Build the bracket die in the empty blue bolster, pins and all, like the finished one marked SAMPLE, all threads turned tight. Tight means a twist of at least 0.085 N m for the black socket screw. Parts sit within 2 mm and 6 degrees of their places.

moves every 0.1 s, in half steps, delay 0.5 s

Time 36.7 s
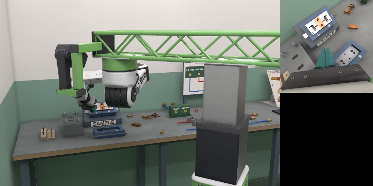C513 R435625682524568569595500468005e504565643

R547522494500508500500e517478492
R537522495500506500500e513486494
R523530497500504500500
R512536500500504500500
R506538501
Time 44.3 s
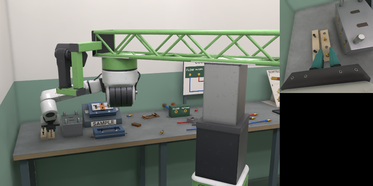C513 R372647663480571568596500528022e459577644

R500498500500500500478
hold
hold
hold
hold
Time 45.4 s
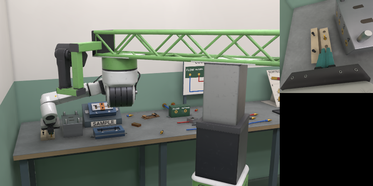C513 R371650663480571568596500529004e458578643

R502452500
R508434499
R520424501500504500500
R538414505500508500500
R556412507500510500500e546436506
R571422509500514500500
R579438510498516500500
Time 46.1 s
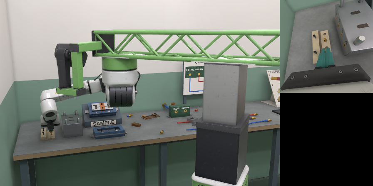C513 R372640663480571568596500529004e460572644

R585464511498518498500
R592486510500518498500
R593500510500518500500
R593504512500520500500
R591512512500520500500
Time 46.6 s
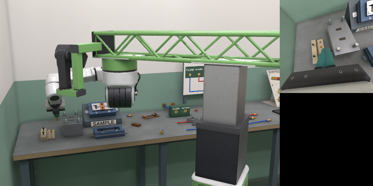C513 R385621664485571569598501520004e473558646

R592518510500520498500
R588528509500520500500
R580534508500518500500
R572538507500516500500
R564536506500514500500
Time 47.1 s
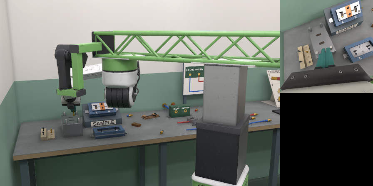C513 R412619667498571570600501502004e491556645

R558532505500514498500
R550530504500512498500
R542528503500510500500
R534528502500508500500
R522532503
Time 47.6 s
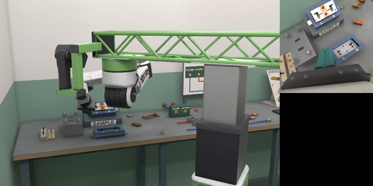C513 R433628669510571570599501486004e505561642

R512538502500502500500
R506538501e496518503
R502534498
R500522498
R500512500
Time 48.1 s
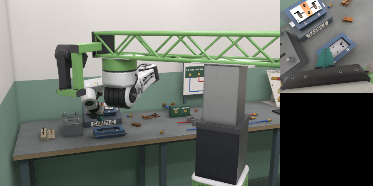C513 R443636670516571569598500478004e511565641

R500504500
hold
hold
hold
hold
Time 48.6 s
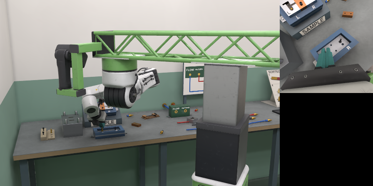C513 R444643670516571569597500477004e511569641

R500500500
R500502500
R498506500
R498508500
R500510500
R502510500
R500506498
R500504500
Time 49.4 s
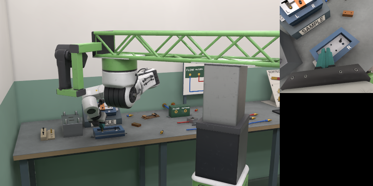C513 R444644670516571569597500477004e510570641

hold
hold
hold
R500500500500500500518
hold
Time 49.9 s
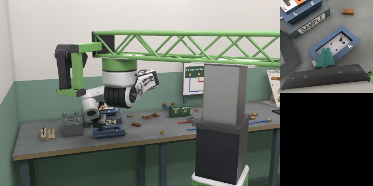C513 R444646670516571569597500477004e510571641

hold
hold
hold
hold
hold
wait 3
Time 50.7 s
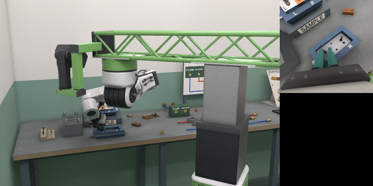C513 R444646670516571569597500477022e510572641

R500494500
R498488500
R494470499
R482452500
R457434505
R433426508500498500500
R414428509
R406436508498498500500
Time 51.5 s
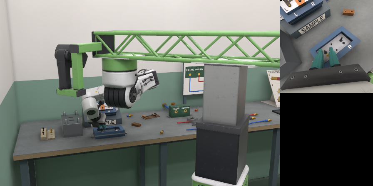C513 R443642670516571569597500477022e510570641

R402456510
R402476510
R402490510
R402496508
R402498508
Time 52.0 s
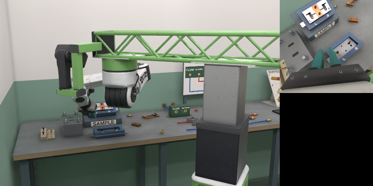C513 R425626672515571568598500478022e495562645

R402500510
R404504510502500500500
R410512509
R423528506
R435544506502500500500
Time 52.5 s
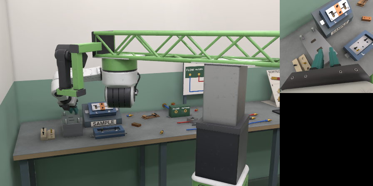C513 R396622675515572568598499478022e470563646

R449552506
R463554503502500502500
R473550505
R477542503
R482534502500500500500
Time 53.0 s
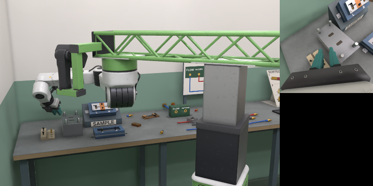C513 R375630677516571569597499478022e448569641

R488528500
R494520499
R500510500
hold
R500500500
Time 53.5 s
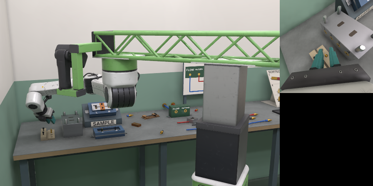C513 R368640678516571569597500477022e439576637

hold
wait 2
R500502502
R499506504
R501512508
R501520510
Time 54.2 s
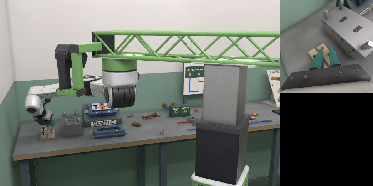C513 R367643678516571569597500477022e438578636

R499524508
R499522504
R500514500
R498508500
hold
hold
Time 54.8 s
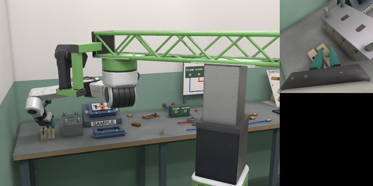C513 R367648680516571569597500477022e437580636

hold
R502498500500502500478
hold
hold
R500500498
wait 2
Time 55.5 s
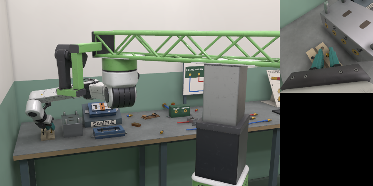C513 R367650680516571569597500477022e436582635

hold
hold
hold
hold
hold
hold
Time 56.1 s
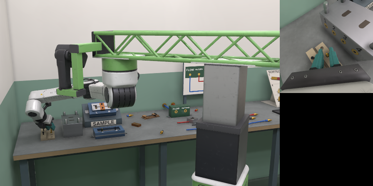C513 R367650680517571569597500477020e436582635

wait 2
R500494500
R500488500
R500472500
R502454500
R508434499
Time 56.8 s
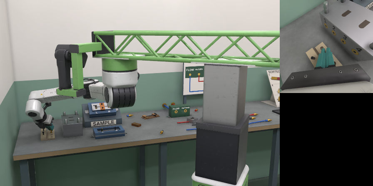C513 R367650680517571569597500477004e436582635

R520424499500498500500
R538414499
R557410499
R575420497498500500500
R591436497
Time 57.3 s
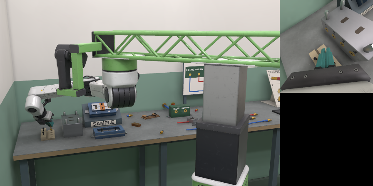C513 R368640680516571569597500477004e438576637

R605462497498498500500
R613484496
R619498497
R622504495
R624512496
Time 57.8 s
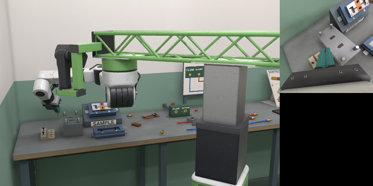C513 R384619679515571569598501478004e457562644

R622522495
R615532497
R607536496
R597534496
R589530497500502500500
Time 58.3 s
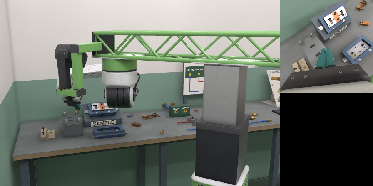C513 R416618678514571569598500480004e488558645

R579526498
R571524497500502498500
R563522498
R557520497500502500500
R547520498
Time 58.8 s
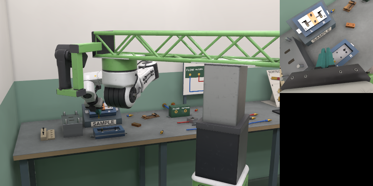C513 R444627676515571568598500479004e514560639

R534524498
R522532499
R512536498502500500500
R506538499e493520505
R502534500e493516505
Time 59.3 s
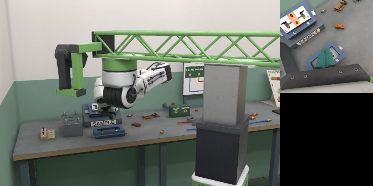C513 R460633676516571568597500477004e528562632

R500524500e495514505
R500512500e498508504
Re500504502
hold
hold
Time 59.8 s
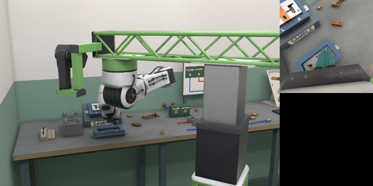C513 R463642675516571569597500477004e530567631

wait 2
R500500500
R500502500
R500506500
R500508498
R500508498
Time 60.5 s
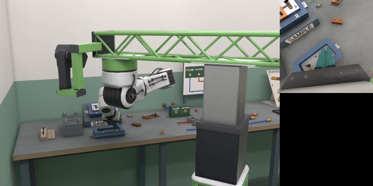C513 R463644675516571569597500477004e530568631

R500508500
R500506500
R500504500
hold
hold
hold
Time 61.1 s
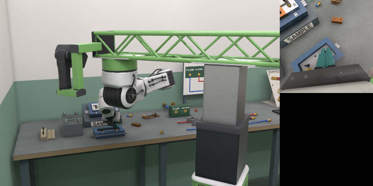C513 R463646675516571569597500477004e530570632

R500498500500500500518
hold
hold
R500500500
hold
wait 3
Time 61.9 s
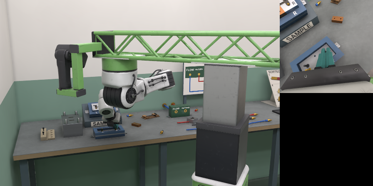C513 R463646675516571569597500477004e529570632

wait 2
R500496500
R500492500
R500480500
R500468500
R500462500
R500464500
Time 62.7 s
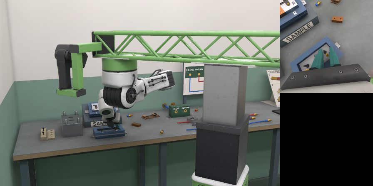C513 R463646675516571569597500477022e529570632

R500474500
R502488500
R502496500
R500498500
hold
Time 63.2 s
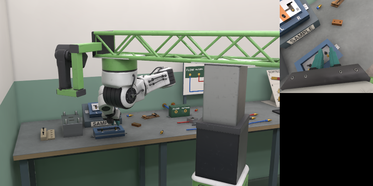C513 R463640675516571569597500477022e530565631

hold
B500500499
B499500494
B497499484
B495497473
B492496463
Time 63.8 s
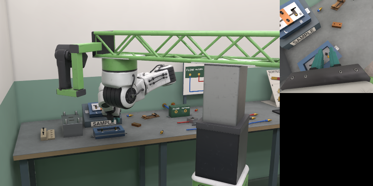C513 R463637675516571569597500477022e531564631

B490496453
B489495444
B487494437
B486493431
B485493427
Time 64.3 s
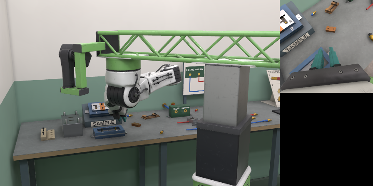C513 R479637682521571567595500469022e543564632

B484493425
B484493424
B485493425
B485494428
B486494433
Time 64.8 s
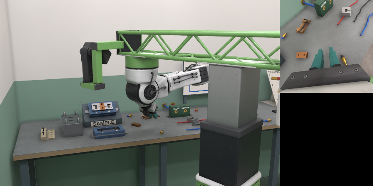C513 R531637693537571560585500447022e580564629

B487494439
B489495446
B491496456
B493497466
B495497476
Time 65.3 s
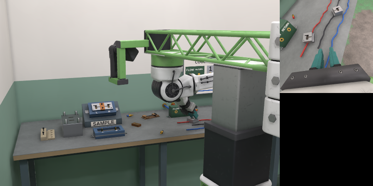C513 R596637689554571546565500424022e620564615

B498498488
hold
hold
hold
R498498504
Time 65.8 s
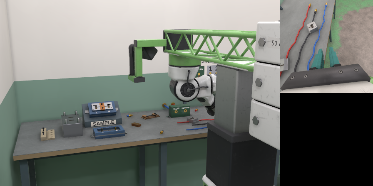C513 R623637681559571539554500416022e640564602

R491494509500498500540
R474486529500496500540
R457480551500494500540
R438480573500492502540
R427484585500490502540
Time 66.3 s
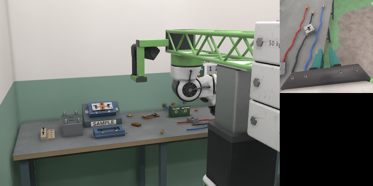C513 R624637681560571538554500416022e641564602

R422494587498490500540
R425502585500492500537
R432508576500492500500e451510584
R441514569500492498500
R446518562
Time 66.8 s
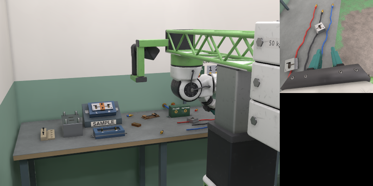C513 R609633699556571542560500420045e636565618

R451520556502496500500
R457520549502494500500
R462520542
R467522534500496500500
R474522529
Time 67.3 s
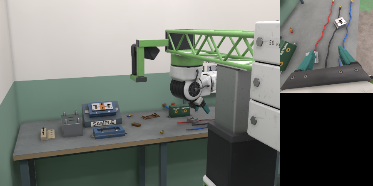C513 R593636718554571545564500423078e623569640

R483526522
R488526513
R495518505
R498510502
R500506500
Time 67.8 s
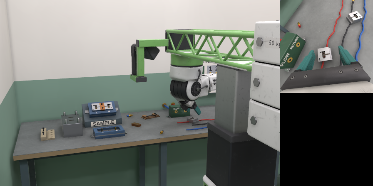C513 R585642728553571547567500425078e614574650

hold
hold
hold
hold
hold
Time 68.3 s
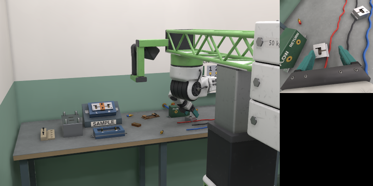C513 R583646730553571547567500425078e612577652

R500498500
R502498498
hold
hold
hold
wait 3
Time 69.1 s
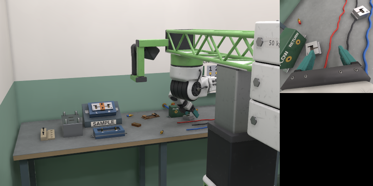C513 R583646730553571547567500425078e613577651

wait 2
R500496500500498500500
R500492502
R499484504500492500500
R499480508500482500500
R498482512500472500500
R498488516500464500500
R498492516498458502500
R498494516498456502500
R496496516500456502500
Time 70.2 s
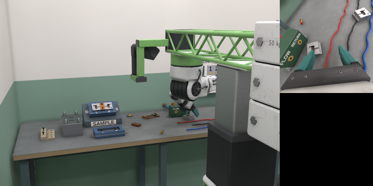C513 R583643731549571551572500430078e614575650

R496496518500456500500
R496496516500456500500e523482475
R496498516498456502500
R496500514498456502500
R496500514498456502500
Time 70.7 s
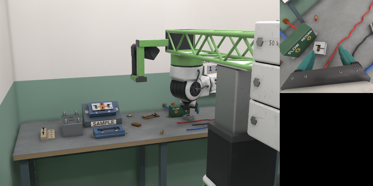C513 R582641736524572565594500465078e622571642

R496500512498456500500
R496500512500456500500
R496500512500458502500
R498500512500462502500e507528493
R496502512500462500500e508556487
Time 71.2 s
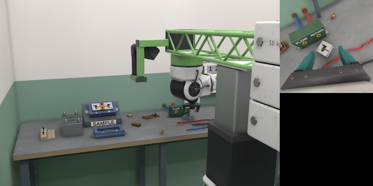C513 R581641739499573568600500501078e626567637

R497502510500460500500e506580485
R497504508500460500500e497582494
R497502508500464498500e490564501
R495502505500468498500e485550510
R498504504500470500500
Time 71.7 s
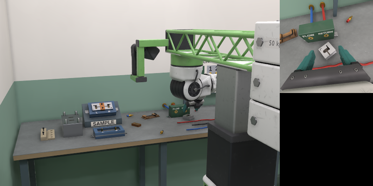C513 R580641742475574563593500538078e628572634

R499504504500476500500
R499506504500480500500
R498510504500484500500
R500516502500490500500
R500514500
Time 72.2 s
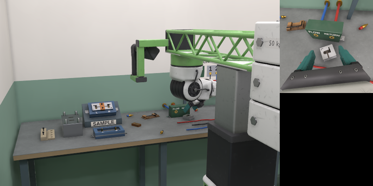C513 R580642744456574551576500565078e625588635

R500508500500498498500
R500504500
hold
R500500500
hold
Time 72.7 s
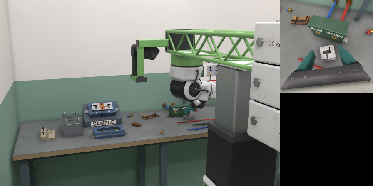C513 R580645745450574545567500574078e622592637

hold
R498502502
R496504503
R491512507500500502500
R491518511
R491522509
R496522503
R500516500
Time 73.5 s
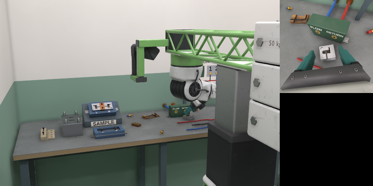C513 R579646745451574545567499574078e621593638

R500508500
hold
hold
R500500500500502500462
hold
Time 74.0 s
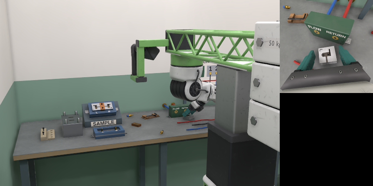C513 R578652747450574545567500574078e619596640

hold
hold
hold
hold
hold
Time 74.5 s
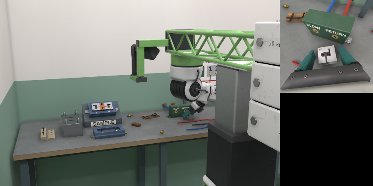C513 R578652747450574545568500574078e619596640

hold
hold
hold
R500494500
R500488500
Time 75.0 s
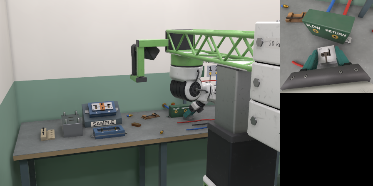C513 R578652747450574545568500574056e619596640

R500468500
R498446498500498500500
R495430495
R481428494500496500500
R450438484500490500500
R421450472500486500500
R400462461500482500500e498466512
R391472456498480500500
